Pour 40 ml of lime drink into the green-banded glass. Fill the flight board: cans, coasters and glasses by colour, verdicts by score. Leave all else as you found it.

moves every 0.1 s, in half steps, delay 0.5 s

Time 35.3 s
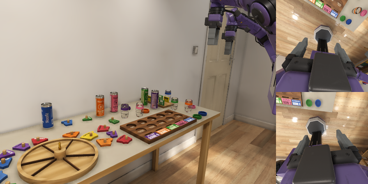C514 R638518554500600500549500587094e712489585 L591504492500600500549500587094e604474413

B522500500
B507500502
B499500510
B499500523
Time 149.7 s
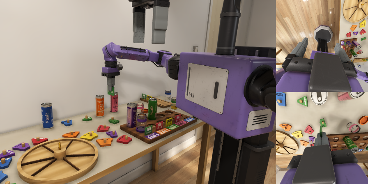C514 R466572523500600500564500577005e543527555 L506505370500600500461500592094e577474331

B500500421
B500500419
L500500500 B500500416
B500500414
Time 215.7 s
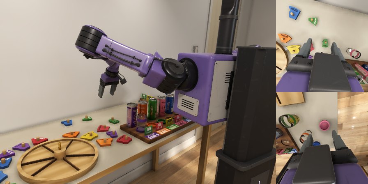C514 R605592598494600505571500570068e668516542 L458579516474593527572500570068e461505421

hold
hold
hold
hold
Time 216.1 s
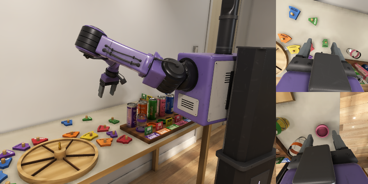C514 R606609600494600506571500570068e665520544 L458579516474593527572500570068e461505421

R498500499
hold
hold
R499520497500500500505e502514501
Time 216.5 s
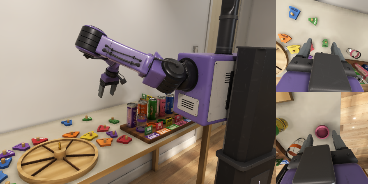C514 R606610600494600506571500570068e665521544 L458579516474593527572500570068e461505421

R502538497
R502548497
R503542499
R500526500
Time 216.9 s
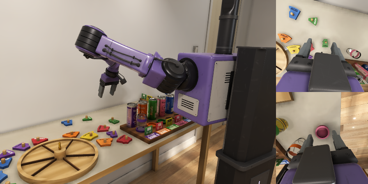C514 R606610600494600506572500570068e665521544 L458579516474593527572500570068e461505421

hold
hold
hold
R501500498500500500494
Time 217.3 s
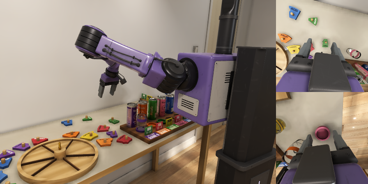C514 R606614599494600506572500570073e664523545 L458579516474593527572500570068e461505421

hold
R500500500500500500494
hold
R500498500500500500494
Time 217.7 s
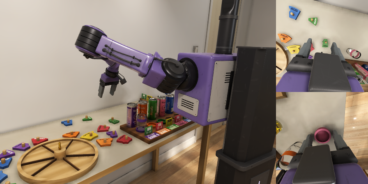C514 R606618599494600506571500570073e663524545 L458579516474593527572500570068e461505421

hold
R500498500500500500494
R500500500
R500496500
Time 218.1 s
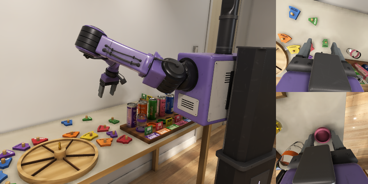C514 R606618599494600506571500570061e664524545 L458579516474593527572500570068e461505421

R500482500
R500458500
R499424497
R492398490e527466482
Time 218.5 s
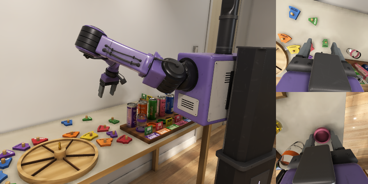C514 R606618599494600506571500570055e664524545 L458579516474593527572500570068e461505421

R476394464502500501500
R456404436503500502500
R437426411503500502500
R425442396504500505500
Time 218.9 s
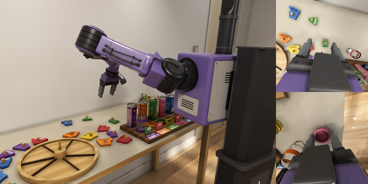C514 R606616599494600506571500570055e664523545 L458579516474593527572500570068e461505421

R419454387504500505500e494470494
R418456386504500505500e488470497
R418458386504500505500e476466500
R419458385504500505500e464462503
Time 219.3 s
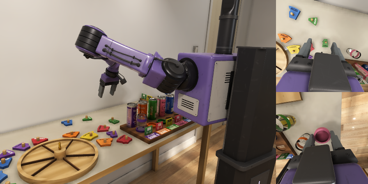C514 R603599595493599508572500570055e669517542 L458579516474593527572500570068e461505421

R419458385504500505500
R419458385504500505500
R419458387504500505500
R419458387503500507500e428444495
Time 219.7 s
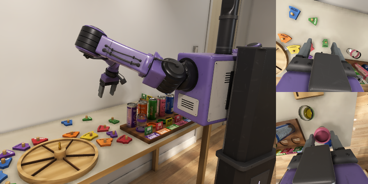C514 R590590577491599511572499570055e669511540 L458579516474593527572500570068e461505421

R419458387503500507500e424446492
R419464387504500505500e416448489
R425490394504500505500e406458489
R435526407e402474494
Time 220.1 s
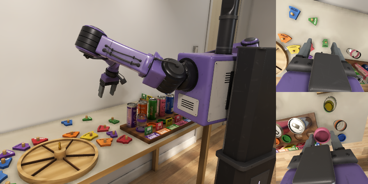C514 R576583558488598513572499569055e662504540 L458579516474593527572500570068e462505421

R455574438e413504507
R478612468501500503500e426532520
R494636491e438554528
R499642497e441564530
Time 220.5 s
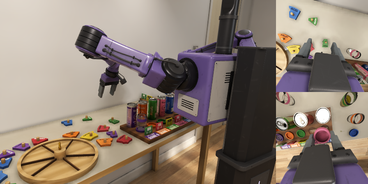C514 R562576539485598516572499569055e649494539 L458579516474593527572500570068e461505421

R500628500e448566527
R500606500e457558521
R502568501e477536513
R502536501
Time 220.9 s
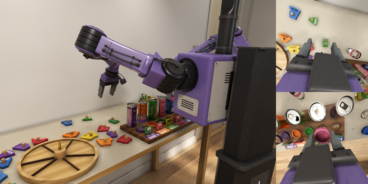C514 R553585527485597518572499569055e634492539 L458579516474593527572500570068e462505421

hold
hold
hold
hold
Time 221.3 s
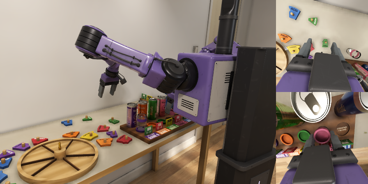C514 R553606527484597518572499569055e624503544 L458579516474593527572500570068e461505421

R502504501497500501500
R504508501
R504514501
R503514499498500499500
